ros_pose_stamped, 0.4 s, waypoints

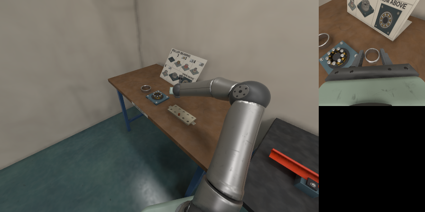R 742 -130 90, 78 -23 -59, -28 -96 0, 48. Base. Head -10 40. Camera 16 135 592, 75 -13 -64, -18 -98 0
pose: {position: {x: 0.7415, y: -0.1295, z: 0.0900}, orientation: {x: 0.882, y: -0.128, z: 0.450, w: 0.064}}
gripper: {position: 0.0482}
base: {forward: 0.0000, left: 0.0000, turn_left: 0.000}
head: {pan: -0.176, tilt: 0.700}

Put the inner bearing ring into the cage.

pose: {position: {x: 0.7858, y: -0.0310, z: 0.0978}, orientation: {x: 0.890, y: 0.002, z: 0.456, w: 0.000}}
gripper: {position: 0.0383}
